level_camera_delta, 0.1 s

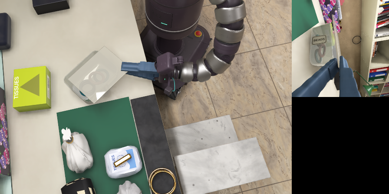R -98 1042 509, -100 -1 9, 1 -100 0, 5. Camera 1876, -1 94 35, 100 1 0

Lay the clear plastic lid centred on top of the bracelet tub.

R496504502500500500495
